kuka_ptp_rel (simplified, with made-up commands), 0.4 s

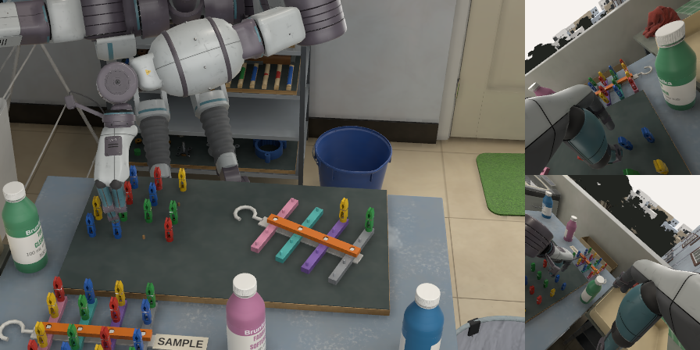R joints 154 82 -67 111 -86 103 -151, 550 -480 362, 0 0 -100, 100 0 0, 119, tips 21 -14 152, 30 130 154, 6 130 155. L joints 148 5 -100 92 75 -73 82, 733 -261 103, -1 0 -100, -98 18 1, 18, tips 21 -31 153, 23 -84 154, 8 -54 93. Torso joints 280. Camera 2087 -288 1240, -76 19 -63, 25 97 -1

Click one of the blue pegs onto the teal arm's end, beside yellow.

R: PTP_REL {A1 -0.05, A2 0.13, A3 -0.03, A4 -0.10, A5 0.01, A6 -0.10, A7 -0.18}
L: PTP_REL {A1 -0.01, A2 -0.38, A3 0.06, A4 -0.30, A5 0.04, A6 -0.14, A7 0.03}
L: GRIP(18.0)
